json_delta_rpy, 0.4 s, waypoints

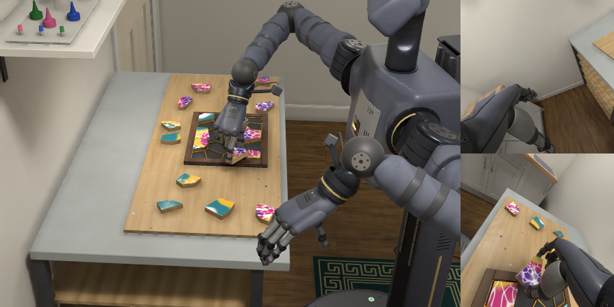R 403 -220 903, -1 0 -100, 56 83 0, 42, tips 15 7 124, 15 84 125, 7 44 65, -10 41 57, -21 40 52. L 421 384 1079, 0 0 -100, -100 0 0, 96, tips 15 12 123, 21 -106 124, 4 -106 125, -13 -107 122, -28 -104 102. Base. Camera 726 1244 1867, -17 -82 -54, -98 20 1

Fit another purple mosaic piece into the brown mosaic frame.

{"right": {"position": {"x": 7.9, "y": -56.6, "z": 0.3}, "rotation": {"roll": -0.4, "pitch": 0.0, "yaw": -44.3}, "grip": 0.29, "thumb": {"thumb_x": 0.6, "thumb_y": 12.0, "thumb_z": -0.3}, "index": {"index_x": 0.6, "index_y": -11.6, "index_z": -0.2}, "middle": {"middle_x": 0.0, "middle_y": 1.0, "middle_z": -2.4}, "ring": {"ring_x": -0.5, "ring_y": 0.6, "ring_z": -0.8}, "little": {"little_x": 0.2, "little_y": 0.4, "little_z": -0.6}}, "left": {"position": {"x": 0.1, "y": 0.0, "z": 0.1}, "rotation": {"roll": -0.1, "pitch": -0.1, "yaw": 0.0}}, "base": {"forward": 0.2, "left": 0.1, "turn_left": 0.0}}
